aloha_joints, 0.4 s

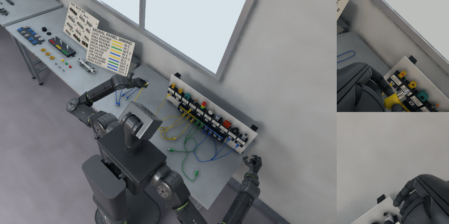R joints -21 63 35 113 89 -33 62, 505 -400 391, 55 79 -26, 82 -57 1, 14, tips 14 21 91, 14 59 92, 5 36 63, -8 34 55, -18 32 50. L joints -12 62 35 138 67 -67 114, 450 300 405, 54 -76 -35, -67 -64 38, 3, tips 16 -27 90, 15 -48 92, 6 -38 53, -8 -36 47, -18 -35 43. Torso joints 802. Base. Camera -244 -327 1390, 51 33 -79, 66 -74 13
[-0.202, 1.086, 0.605, 2.409, 1.161, -1.169, 1.998, 0.04, 0.016, -0.027, 0.090, 0.015, -0.048, 0.092, 0.006, -0.038, 0.053, -0.008, -0.036, 0.047, -0.018, -0.035, 0.043, -0.372, 1.099, 0.615, 1.975, 1.558, -0.575, 1.087, 0.17, 0.014, 0.021, 0.091, 0.014, 0.059, 0.092, 0.005, 0.036, 0.063, -0.008, 0.034, 0.055, -0.018, 0.032, 0.050, 0.802, 0.000, 0.000, 0.000]

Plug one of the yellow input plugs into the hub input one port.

[0.267, 1.198, -0.163, 2.429, 0.922, -1.248, 2.447, 0.00, 0.017, -0.038, 0.085, 0.018, -0.037, 0.084, 0.006, -0.038, 0.053, -0.008, -0.036, 0.046, -0.018, -0.035, 0.043, -0.372, 1.100, 0.616, 1.975, 1.558, -0.575, 1.088, 0.17, 0.014, 0.021, 0.090, 0.014, 0.059, 0.092, 0.005, 0.037, 0.063, -0.008, 0.034, 0.055, -0.018, 0.032, 0.049, 0.802, 0.000, 0.000, 0.000]
